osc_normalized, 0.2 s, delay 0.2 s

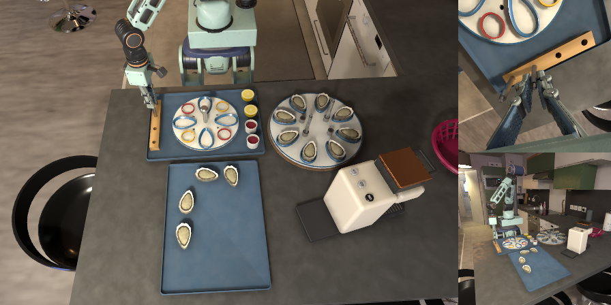R 385 -237 110, 0 0 -100, 98 -19 0, 11. Base. Camera 1168 11 973, -54 2 -84, 5 100 -1

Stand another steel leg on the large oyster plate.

[-0.063, 0.282, 0.105, 0.000, 0.000, 0.000, 1.00, 0.000, 0.000, 0.000]
